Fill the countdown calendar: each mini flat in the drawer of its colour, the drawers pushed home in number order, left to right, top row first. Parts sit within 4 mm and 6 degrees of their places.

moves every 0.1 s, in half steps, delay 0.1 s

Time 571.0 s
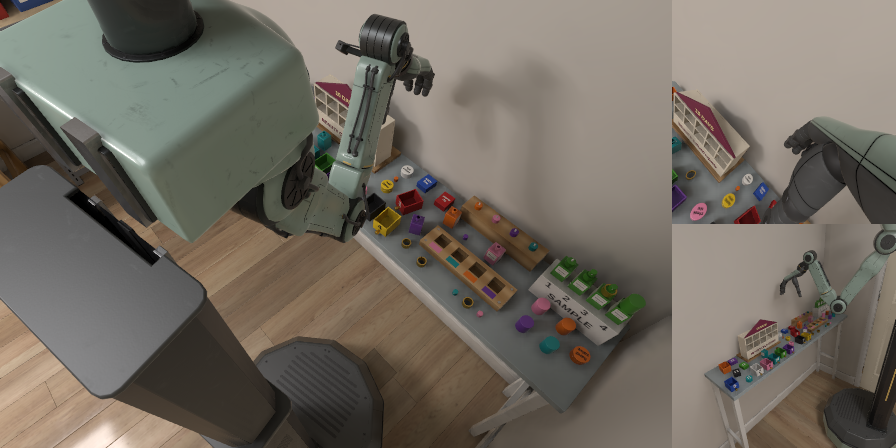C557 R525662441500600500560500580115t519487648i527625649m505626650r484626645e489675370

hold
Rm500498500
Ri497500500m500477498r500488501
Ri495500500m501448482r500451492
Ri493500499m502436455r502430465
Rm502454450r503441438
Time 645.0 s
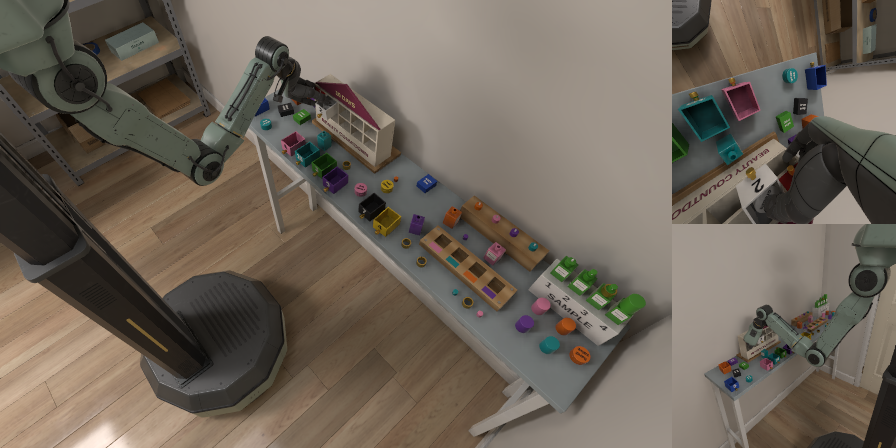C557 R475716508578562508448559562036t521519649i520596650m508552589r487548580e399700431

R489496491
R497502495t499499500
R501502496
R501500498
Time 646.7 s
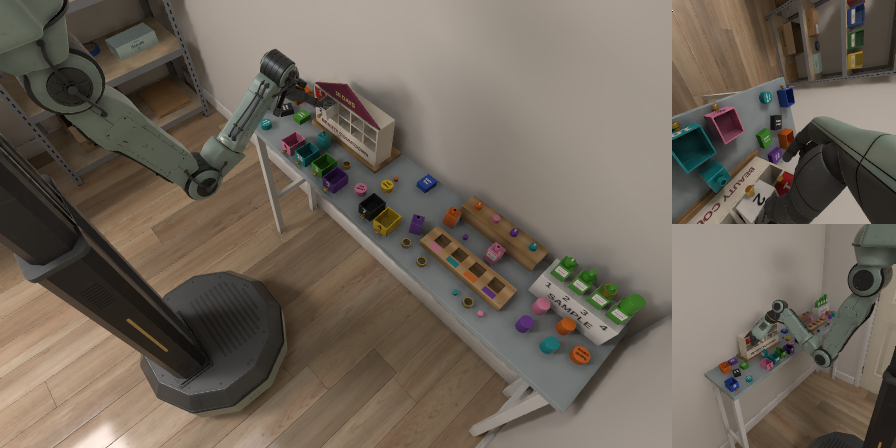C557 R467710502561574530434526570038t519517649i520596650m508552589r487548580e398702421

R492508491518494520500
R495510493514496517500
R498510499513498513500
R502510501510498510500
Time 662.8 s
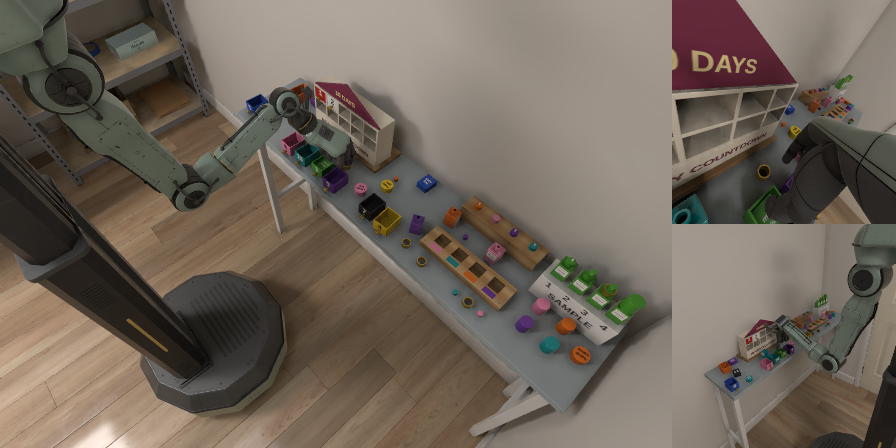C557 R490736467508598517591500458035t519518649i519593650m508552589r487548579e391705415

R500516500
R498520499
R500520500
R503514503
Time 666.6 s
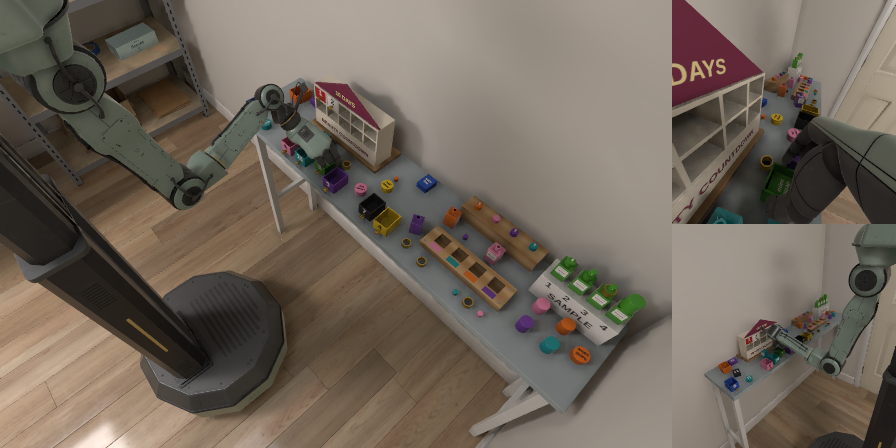C557 R483740472529593524564500423035t519518649i519593650m508552589r487548579e387705417

R503514503
R502508501
R500504500
R500502500
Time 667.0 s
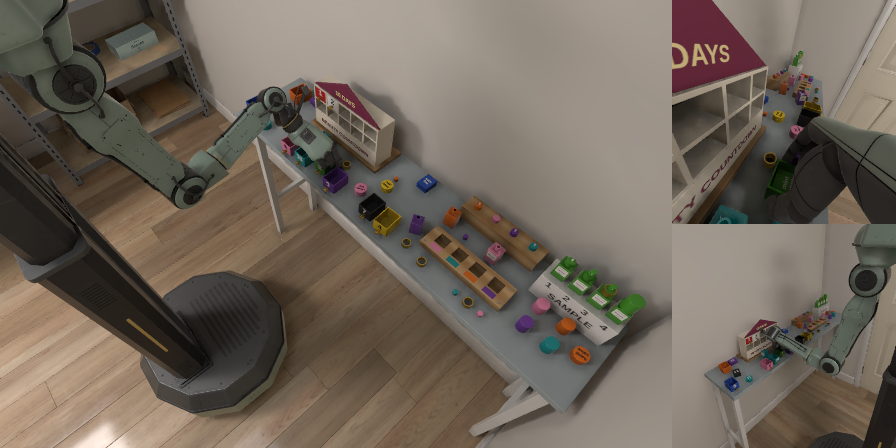C557 R484742473529593524564500423035t519518649i519593650m508552589r487548579e388705417

hold
hold
Rt500503500i500496500
Rt500505500i500494500
Ri500494500
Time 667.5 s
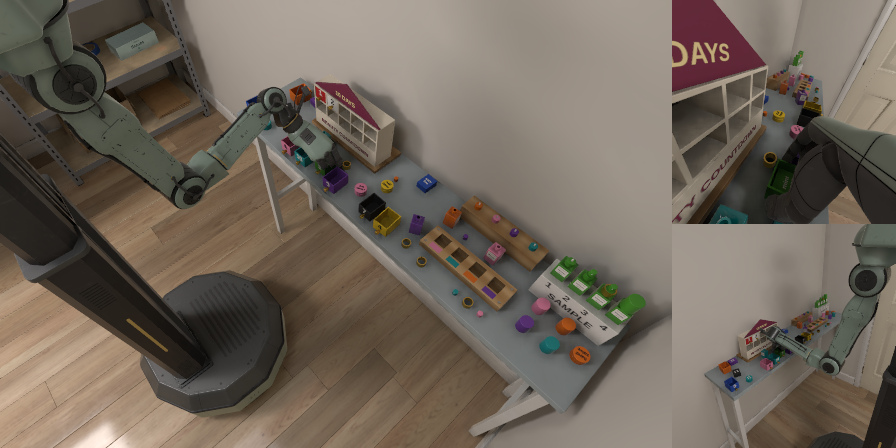C557 R484742473529593524564500423033t519520649i519591650m508552589r487548579e387705417

Rt500504500i500493500
Rt501502499i501495499
Rt501508499i501490498m500500498r500500498
Rt501515498i502486497m500500496r500500496
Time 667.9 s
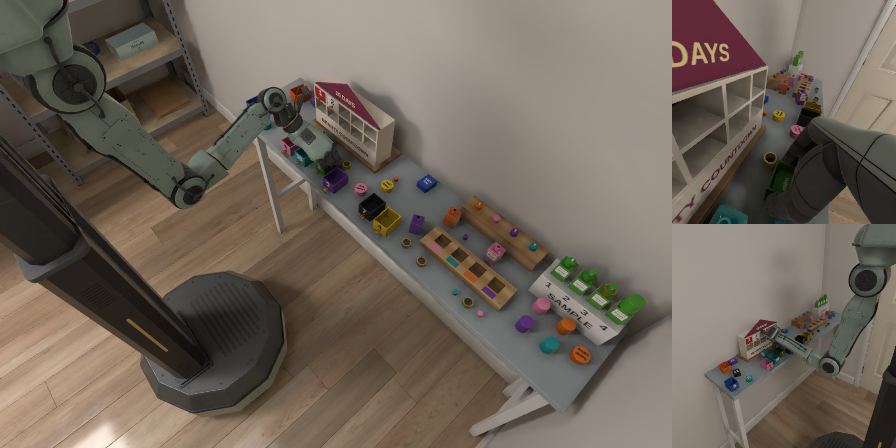C557 R484742473529593524564500423029t519521649i520587650m508552589r487548579e387705417

Rt501517497i502486497
R500498500499500502500t501517497i502484497m500500496r500500496
R500496500496500505500m500500496r500500497
R502490501496500505500m500500496r500500497
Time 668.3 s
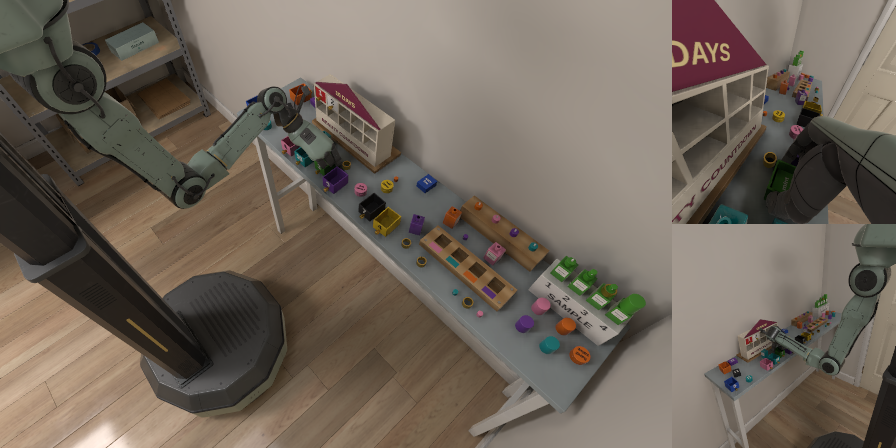C557 R484742473528593523564500423027t519523649i519586650m508552584r487549574e388705417

R502482501m500500496r500501497
R496466502
R485446506m500500496r500501497
R471436520
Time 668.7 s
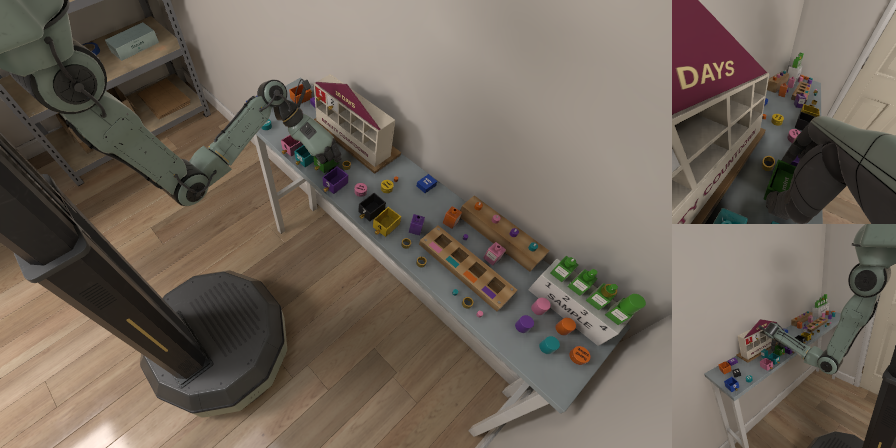C557 R483736473527594522564500423027t519523649i519586650m509552580r487549571e389705419

R453436541499498502500m500501497r500501497
R445448564
R447464580
R451482591500500500500m500501499r500501499
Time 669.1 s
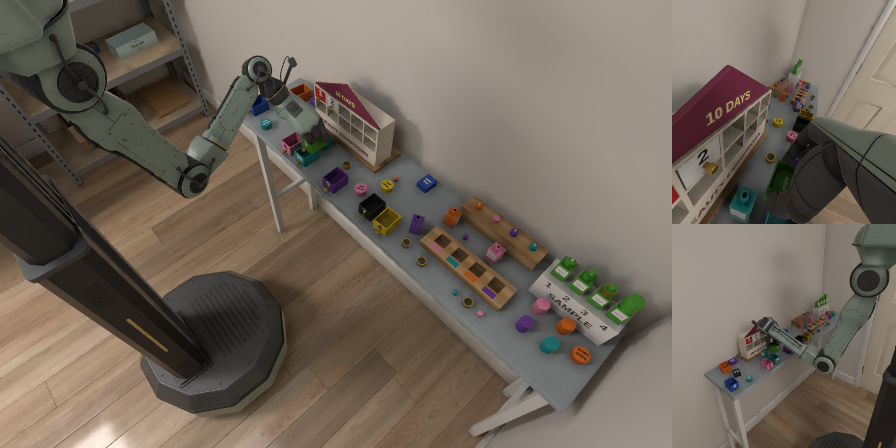C557 R473724483527594522564500423027t519523649i519586650m508553576r487550568e389704424

R452498596
R452510593
R452522590
R451530584
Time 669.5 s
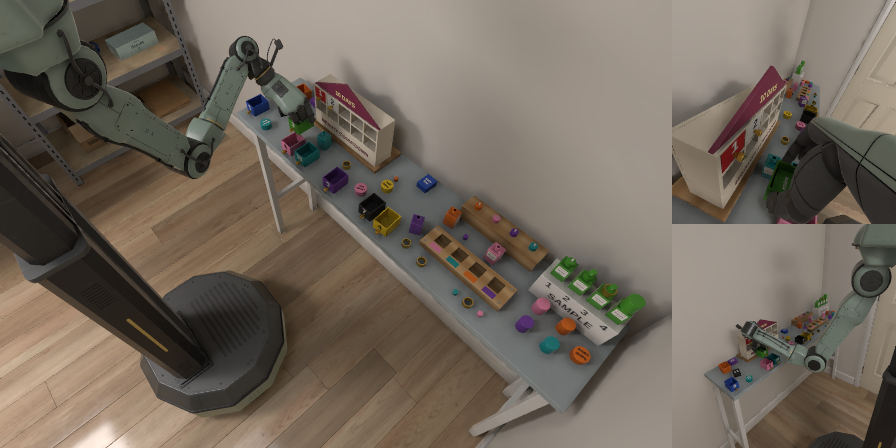C557 R462724504527594522564499423028t519523649i519586650m508554575r487551567e390700437

R454532578
R462532565
R473532545
R483530527
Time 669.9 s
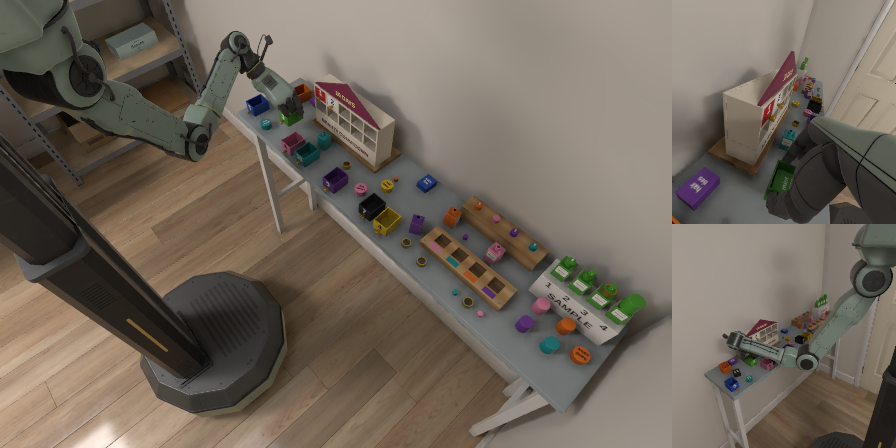C557 R453732520527594521564499423028t519523649i519586650m508554575r487551567e388695447

R493522512503498500500
R497514503
R500506500
hold
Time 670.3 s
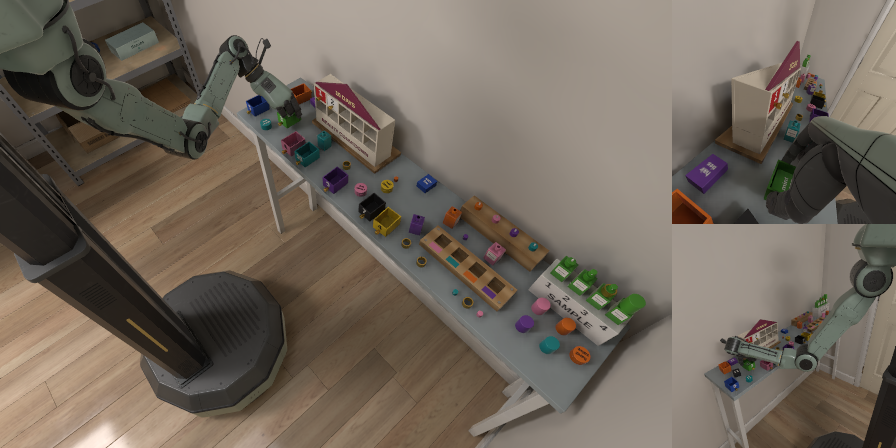C557 R451736522527594523565500424028t519523649i519586650m508554575r487551567e387694449

R500500500
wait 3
R500506500
R501514498
R501522498500502500500
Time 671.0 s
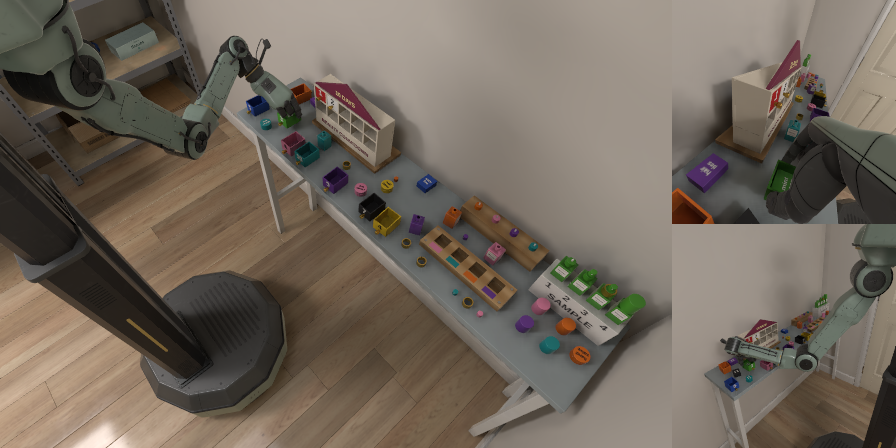C557 R452737522527594523565500424028t519523649i519586650m508554575r487551567e387695448

R501524498
R500518500
R500510500498500499500
R500504500
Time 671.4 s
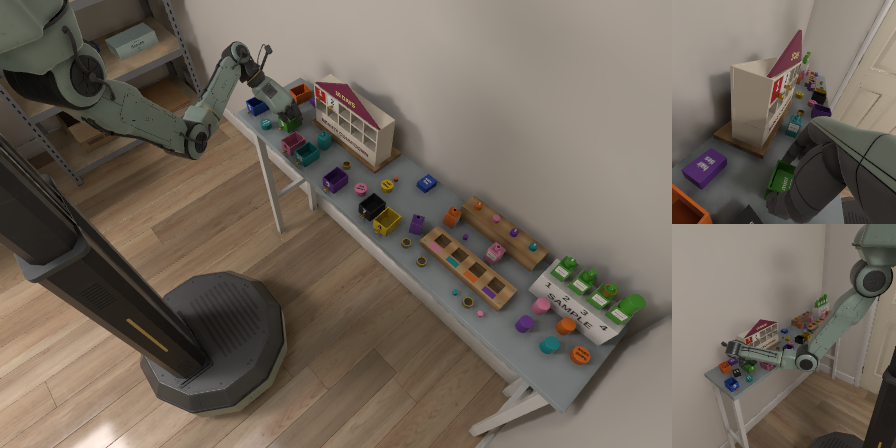C557 R452741522527594523564500423028t519523649i519586650m508554575r487551567e387695448

hold
hold
Rt500512498i502488498
R500502500t500504499i501496499
Rt500499500i500501500
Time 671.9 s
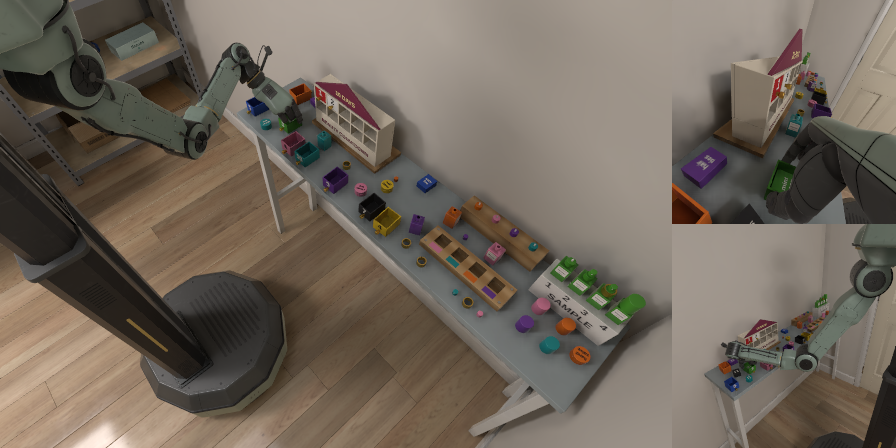C557 R452742522528594522564499423028t519523649i519586650m508554575r487551567e387694449

hold
hold
R500498500t500499500i500501500
R500492500t500497500i500503500
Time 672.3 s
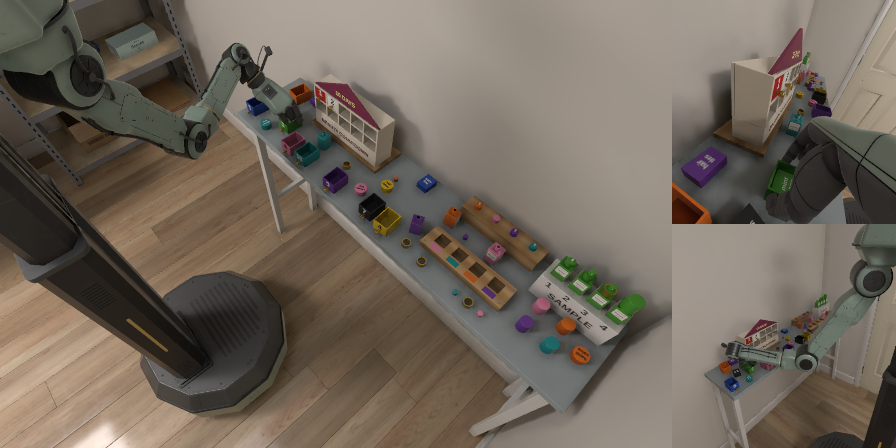C557 R452742522528594522564499423031t519521649i519588650m508554575r487551567e387694449

R498482499t500493500i500508500m500499504r500499504
R494476492503500497500m500498508r500499506
R485474487506500492500t500498500i500504500m500499510r500499507
R474484478510500488500m499499508r500499507
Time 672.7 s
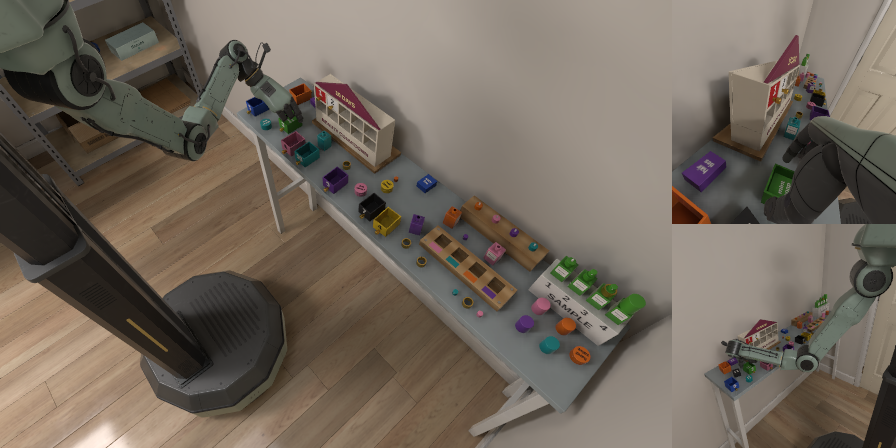C557 R450737521530592524564499423040t519515649i519596650m508552583r487550573e386696446

R466494472514500486500m499500506r500499506
R468498473514498486500r500499504
R475496480510498488500r500499502
R485500487506500492500m500500501r500499501
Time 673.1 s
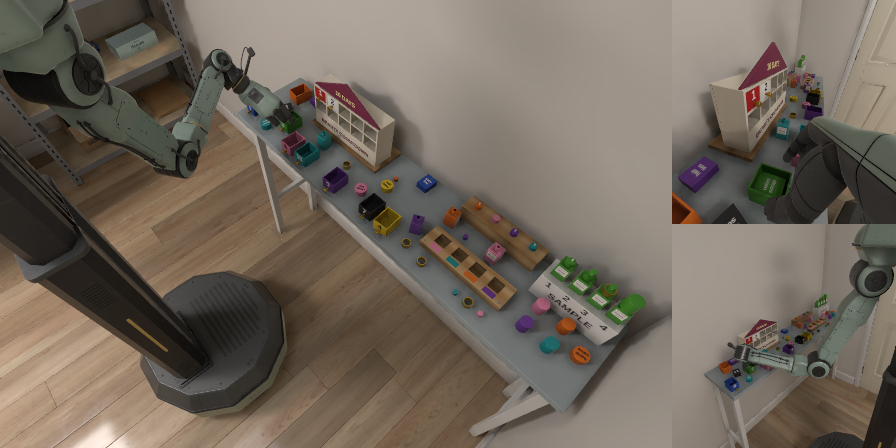C557 R444736516539586533565500424039t519516649i519596650m508552589r487549579e380702435

R492504494
R497504497501500498500
hold
hold
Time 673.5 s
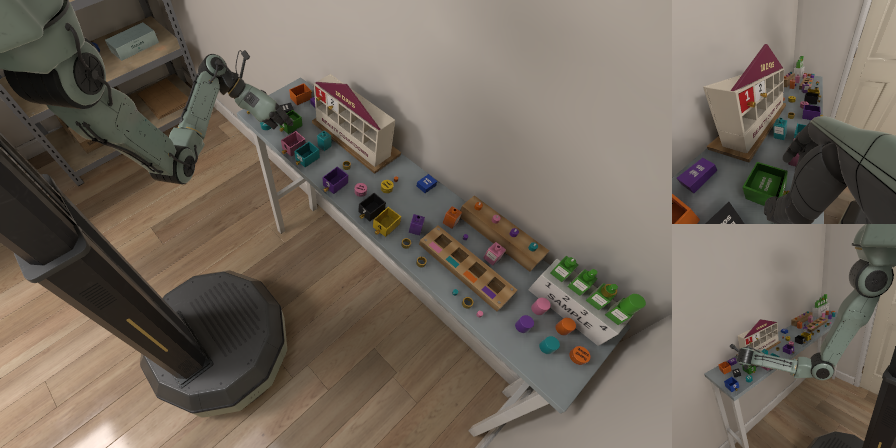C557 R443736515541585534565500424038t519516649i519596650m508552589r487548579e379702433

hold
hold
R503510505
R506520508
R508526506
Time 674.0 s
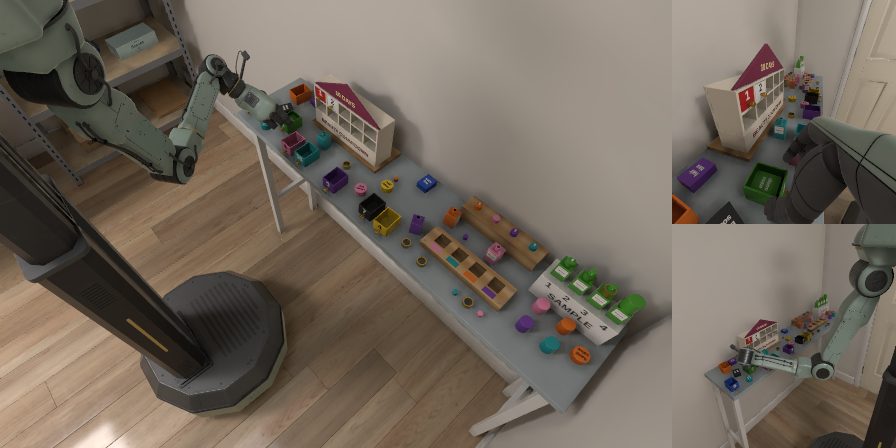C557 R443737515541585534565500424038t519516649i519596650m508552589r487548579e379702434

R506530505
R503524503
R503516500
hold
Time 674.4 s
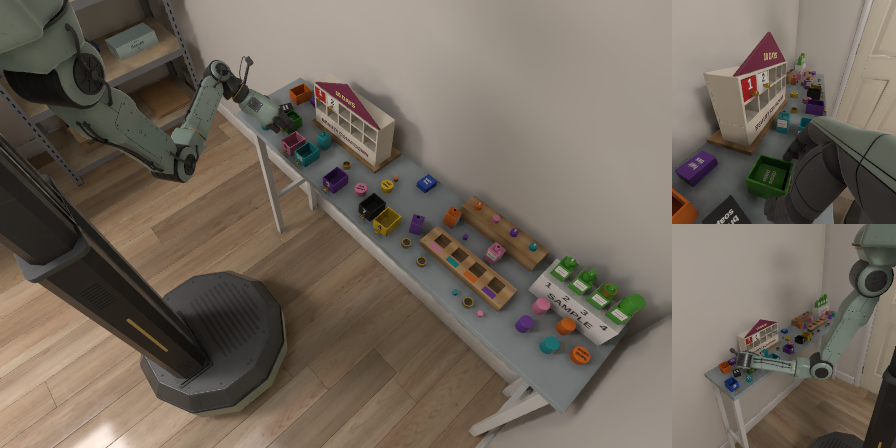C557 R445743517541585534565500424038t519516649i519596650m508552589r487548579e380702434

hold
hold
Rt500504500i500496500
Rt500505500i500495500
